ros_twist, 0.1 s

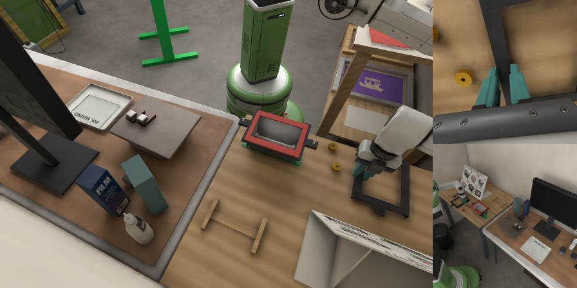R 771 -119 26, 0 0 -100, 71 70 0, 20. Base. Camera 957 -636 692, -55 18 -81, 35 94 -3

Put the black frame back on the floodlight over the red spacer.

twist: {linear: {x: 0.000, y: 0.000, z: 0.152}, angular: {x: 0.04, y: 0.01, z: -0.26}}
gripper: {position: 0.000}
cmd_vel: {linear: {x: 0.000, y: 0.000}, angular: {z: 0.00}}
